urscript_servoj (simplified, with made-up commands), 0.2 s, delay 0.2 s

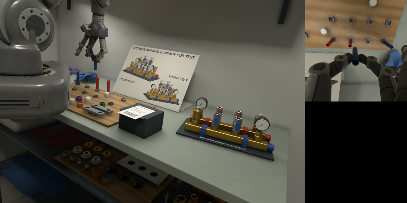R joints -42 39 38 85 -44 73 -64, 286 578 188, -3 4 -100, -61 79 5, 9, tips 0 -19 175, 30 107 171, 0 13 178, -30 99 174. Torso joints 755. Camera 172 -561 330, 36 88 -30, 93 -34 12
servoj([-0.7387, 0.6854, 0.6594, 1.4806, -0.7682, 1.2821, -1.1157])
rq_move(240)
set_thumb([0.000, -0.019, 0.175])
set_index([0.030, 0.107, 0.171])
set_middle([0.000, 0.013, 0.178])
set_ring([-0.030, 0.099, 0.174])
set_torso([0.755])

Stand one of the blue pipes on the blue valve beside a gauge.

servoj([-0.5214, 0.5523, 0.6894, 1.6538, -0.6896, 1.2371, -1.2591])
rq_move(255)
set_thumb([0.000, -0.008, 0.171])
set_index([0.030, 0.104, 0.173])
set_middle([0.000, -0.005, 0.169])
set_ring([-0.030, 0.094, 0.177])
